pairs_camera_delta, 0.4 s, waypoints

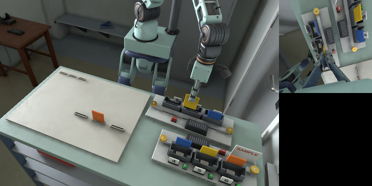R 218 16 830, -5 71 70, -40 63 -67, 4. Base. Camera 1616, 5 -72 -70

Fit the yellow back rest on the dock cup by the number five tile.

position x=+18 y=+8 z=+13 rotation rx=+0.0 ry=+0.9 rz=-0.2 grip=-4 | base forward=+0 left=+0 turn_left=+0.0
